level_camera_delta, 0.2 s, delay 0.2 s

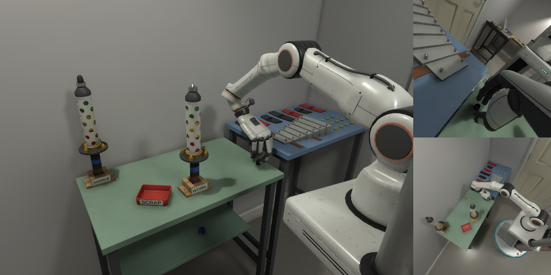R 225 573 1037, 1 100 0, 68 -1 -73, 27, tips 22 42 177, 33 91 178, 9 91 178, -14 57 94, -31 55 84. Base. Camera 1330, 0 42 91, 100 0 0

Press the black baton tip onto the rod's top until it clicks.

R502513499500500500486t500508500i500493500m500493500r500500500l501500500 B500500500
